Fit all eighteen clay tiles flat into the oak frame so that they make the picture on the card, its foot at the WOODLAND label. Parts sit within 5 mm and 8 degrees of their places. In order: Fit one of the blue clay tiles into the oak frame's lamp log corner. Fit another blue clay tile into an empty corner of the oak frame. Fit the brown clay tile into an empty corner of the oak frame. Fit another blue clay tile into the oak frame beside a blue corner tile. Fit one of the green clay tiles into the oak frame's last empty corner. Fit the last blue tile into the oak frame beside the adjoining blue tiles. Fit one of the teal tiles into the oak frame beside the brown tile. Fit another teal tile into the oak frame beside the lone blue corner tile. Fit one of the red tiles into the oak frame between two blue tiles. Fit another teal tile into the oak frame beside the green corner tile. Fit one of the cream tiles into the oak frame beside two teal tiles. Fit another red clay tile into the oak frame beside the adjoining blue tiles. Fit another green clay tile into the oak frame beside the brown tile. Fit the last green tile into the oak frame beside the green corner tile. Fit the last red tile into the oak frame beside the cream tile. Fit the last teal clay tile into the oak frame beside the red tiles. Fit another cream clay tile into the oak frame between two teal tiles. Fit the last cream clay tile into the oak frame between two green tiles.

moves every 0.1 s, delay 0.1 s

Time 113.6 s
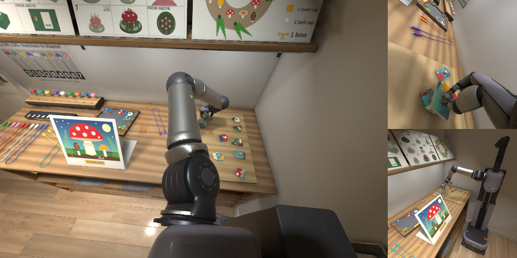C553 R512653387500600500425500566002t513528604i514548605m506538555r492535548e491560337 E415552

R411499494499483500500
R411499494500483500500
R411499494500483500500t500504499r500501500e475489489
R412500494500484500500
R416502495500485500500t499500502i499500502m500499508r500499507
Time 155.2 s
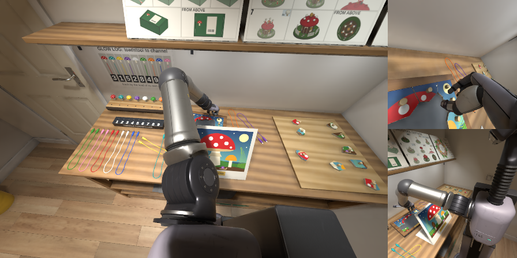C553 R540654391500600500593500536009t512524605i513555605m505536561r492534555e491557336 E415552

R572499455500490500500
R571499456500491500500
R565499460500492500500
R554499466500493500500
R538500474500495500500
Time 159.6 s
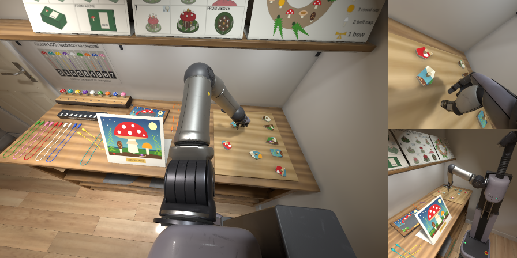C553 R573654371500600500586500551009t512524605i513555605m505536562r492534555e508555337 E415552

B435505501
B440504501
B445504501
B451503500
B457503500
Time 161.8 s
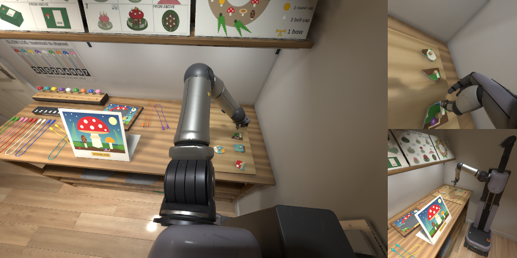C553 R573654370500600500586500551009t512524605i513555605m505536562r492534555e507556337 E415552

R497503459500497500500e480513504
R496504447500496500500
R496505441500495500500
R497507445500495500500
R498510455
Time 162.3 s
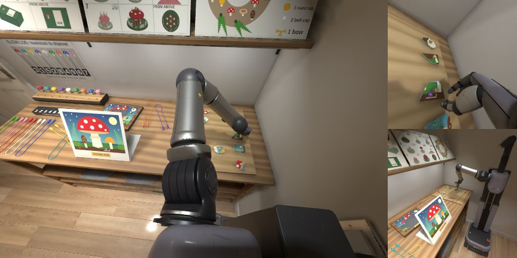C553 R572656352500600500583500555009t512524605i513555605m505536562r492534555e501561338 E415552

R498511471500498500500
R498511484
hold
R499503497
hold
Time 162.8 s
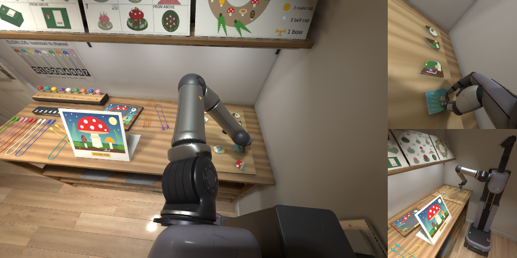C553 R572660343500600500582500557009t512524605i513555605m505536562r492534555e503565339 E415552

hold
hold
R499504499
R499508499t500505500i500495500
R499511499t500506500
R499510499t500506500i500494500
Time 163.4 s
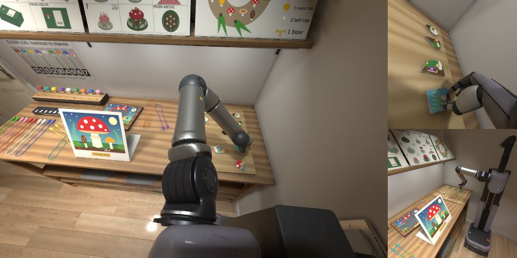C553 R572662343500600500582500557006t512527605i513553606m505536562r492534555e504566339 E415552

Ri501494500
Rt501503499i501497499
Rt501508497i501493497m500500499r500500499
Rt501509497i501493497m500500497r500500497
Ri501492497
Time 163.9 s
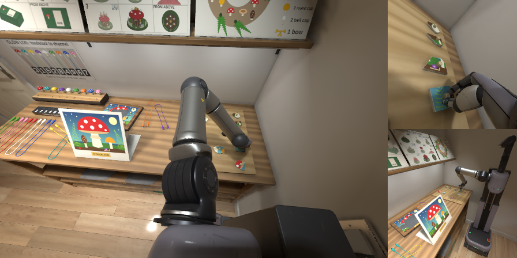C553 R572665343500600500582500557001t512530604i513550605m505537561r492534554e504567339 E415552

R499498500i501492498m500500497
R499491500m500500497r500500498
R499482501r500500498
R498475506
R496472515500501500500m500500497r500501498
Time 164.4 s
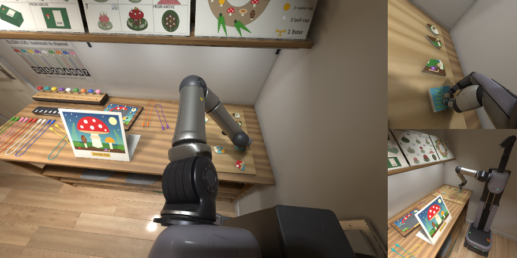C553 R572660343500600500582500557001t512530605i513549606m506537557r492534551e503565339 E415552

R492476531500503500500
R486482548500505500500
R477489562500507500500
R467494570500508500500m500501499r500501499
R455497569500509499500
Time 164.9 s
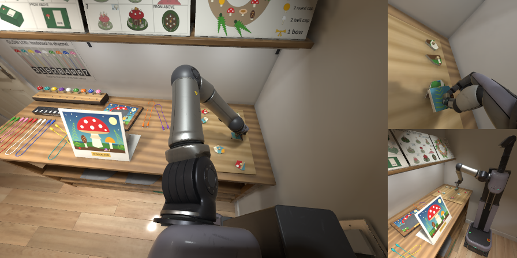C553 R565654363499600500586501551001t512530605i513549606m506537554r492535549e498555336 E415552

R443498563500509499500
R432498551501509499500
R423499538501509500500
R419501523500509500500
R419503511500509500500
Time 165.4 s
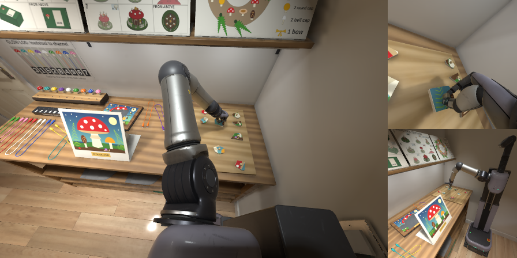C553 R538654383500600500592500540001t512530605i513549606m506538554r492536548e487553334 E415552

R429504502500507500500
R444506497500505500500
R464506496500503501500e486503495
R481506497500502501500
R492503498
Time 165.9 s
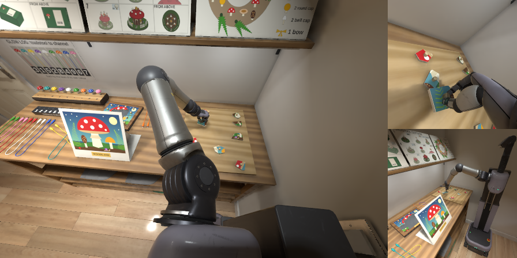C553 R517656384500600500595500533001t512530605i513549606m506538554r492536548e476554330 E415552

hold
hold
hold
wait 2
R501500499
R502500499
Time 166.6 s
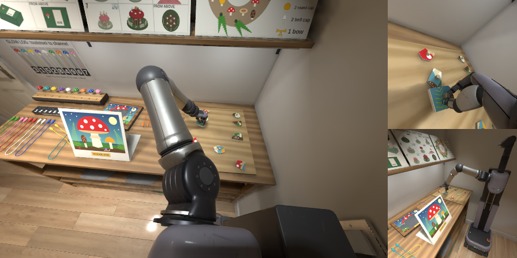C553 R516656384500600500595500532001t512530605i513549606m506538554r492536548e476554330 E415552

hold
Rt502508498
hold
hold
B502500500
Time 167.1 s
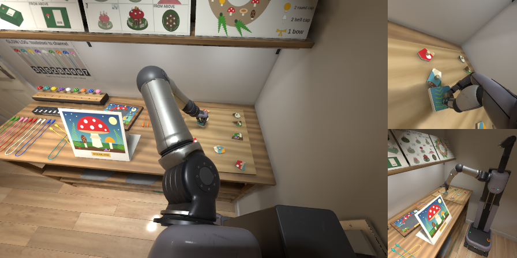C553 R516657384500600500595500532001t513530605i513549606m506538554r492536548e476555330 E415552

B506500500
B513499500
B520498500
B527498500
B534498500
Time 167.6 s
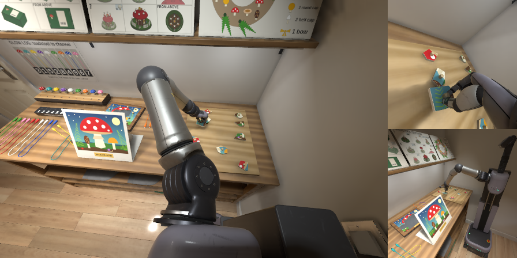C553 R516657384499600500595500532001t513530605i513549606m506538554r492536548e475555330 E415552

B541498500
B547497500
B552497500
B557496500
B562496499
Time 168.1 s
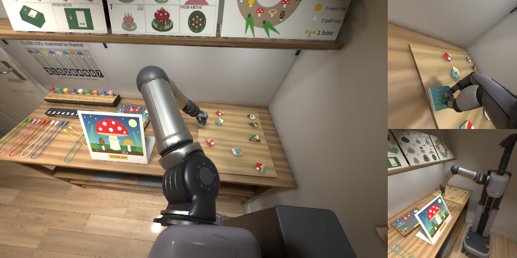C553 R516657384500600500595500532001t513530605i513549606m506538554r492536548e475555330 E415552

B566495499
B569495500
B572495500
B575496500
B577496500
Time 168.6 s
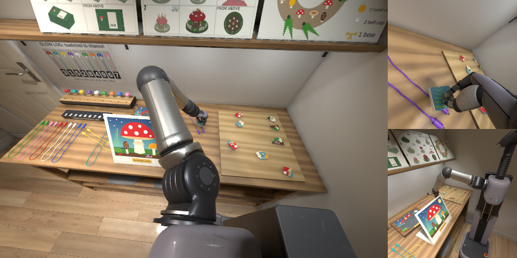C553 R516657384500600500595500532001t513530605i513549606m506538554r492536548e476555330 E415552

B577495500
B577495500
B577495500
B576495500
B575495500
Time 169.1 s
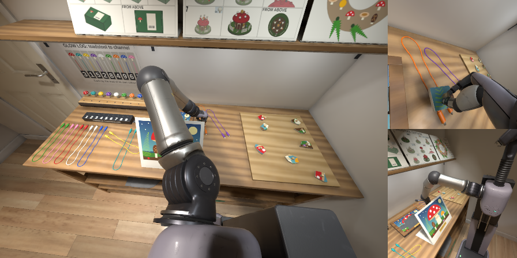C553 R516657384500600500595500532001t513530605i513549606m506538554r492536548e476555330 E415552

B572495500
B569495499
B565496499
B561496500
B557497500
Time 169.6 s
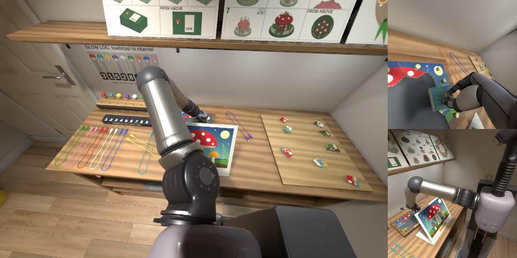C553 R516657383500600500595500532001t513530605i513549606m506538554r492536548e476555330 E415552

B551497500
B546497500
B539497500
B533498500
B526498500
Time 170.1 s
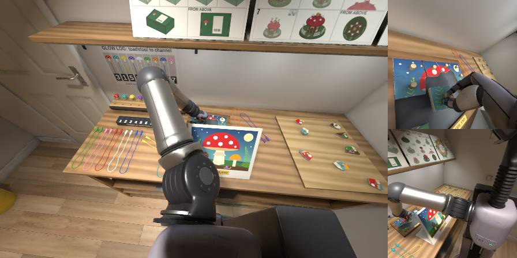C553 R517657383500600500595500532001t513530605i513549606m506538554r492536548e477555330 E415552

R502498498500500500500 B520499500
B512499500
hold
hold
Rt500508498
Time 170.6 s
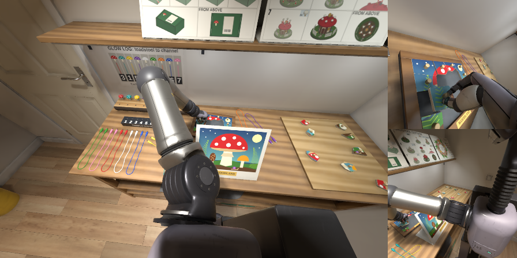C553 R516656383500600500595500532001t513530605i513549606m506538554r492536548e476555330 E415552

R500499499
hold
hold
hold
hold
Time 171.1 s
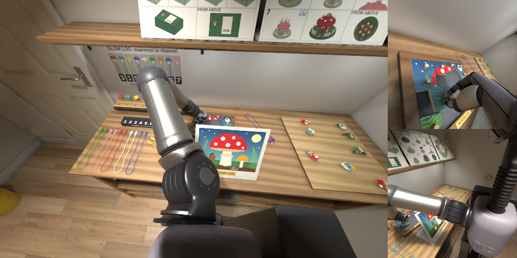C553 R516656384500600500595500532001t512530605i513549606m506538554r492536548e476555330 E415552

R495503499501502500500
R491507500501504499500
R491510500
R495511500
R498508499
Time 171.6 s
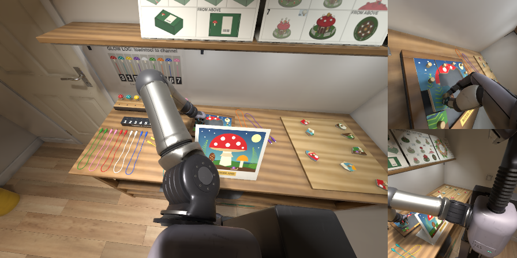C553 R514659384501600501596499529001t512530605i513549606m506538554r492536548e474558331 E415552

R500506499
R500505499
R500506499
R498506500
R497504500
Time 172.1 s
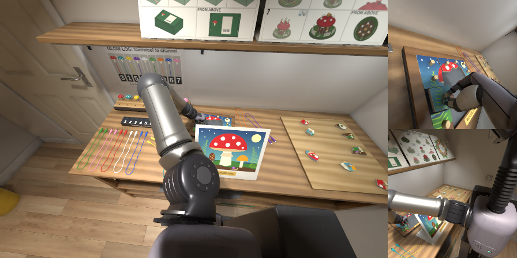C553 R514662384501600501596499529001t512530605i513549606m506538554r492536548e474560331 E415552

R496503501
Rt501506498i501494498
R498502500t500502499i500498499
Rt500499500i500501500
R500501499t500498500i500502500
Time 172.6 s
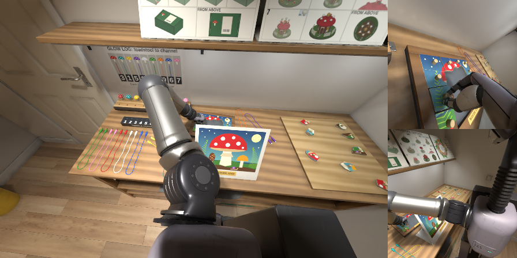C553 R513664384501600501596499529003t512529605i513550606m506538554r492536548e474562332 E415552

R500500499t500497500i500503500
Rt500496500i499504500
Rt500495500m500500503r500499503
Rt501497500i500502500m500499506r500499505
Rm500500504r500499505
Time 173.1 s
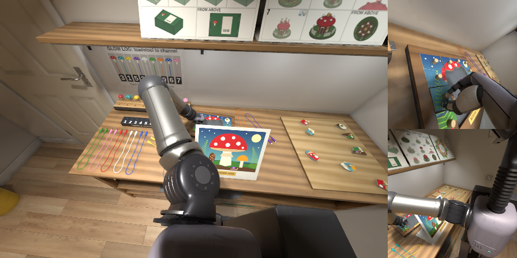C553 R513664384501600501596499529010t512524605i512555606m506537557r492535551e474562332 E415552

Rm500501503r500499504
Rm500500502e491506497
Rr500500502e483510493
Rm499500502e478515491
Re480515491
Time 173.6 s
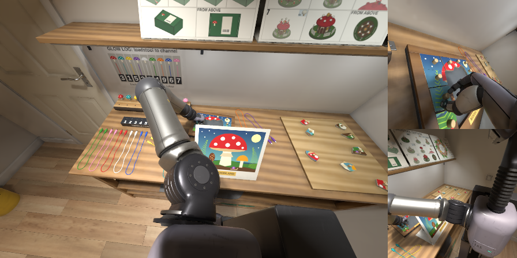C553 R513664384501600501596499529010t513524605i513555606m505537560r492534555e470564330 E415552

Rm500500502e482517492
Re482518491
Re482519490
Re483521490
Re483522489
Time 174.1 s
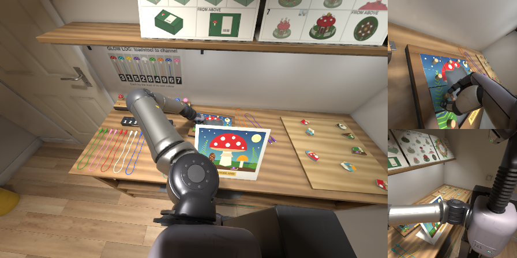C553 R513664384501600501596499529010t513524605i513555606m506537562r492534556e462572326 E415552

hold
hold
hold
hold
R500491499
